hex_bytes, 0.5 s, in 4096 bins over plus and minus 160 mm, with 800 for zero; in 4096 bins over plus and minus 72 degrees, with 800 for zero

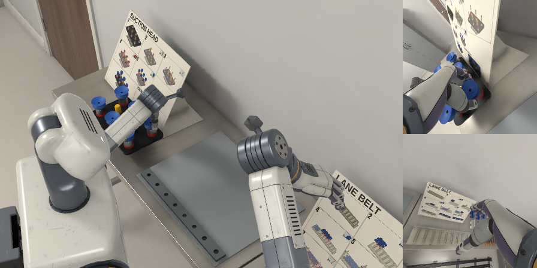R 181 926 737, 0 100 0, 96 0 28, 96, tips 15 -12 123, 21 106 124, 4 106 125, -13 107 122, -28 104 102. L -208 1342 1417, 0 100 0, 40 0 -92, 43, tips 15 -18 125, 24 -75 125, 6 -75 125, -9 -40 66, -21 -39 60. Base. Camera 1445, -2 70 71, 100 3 0

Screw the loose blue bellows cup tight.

8008008008008008000008008008008008008008008008008008008008008008008048057F87F97FBD0EBF98066D27BE7EC8AC7E97FE8927D68018007BB80A7F57C5800800800
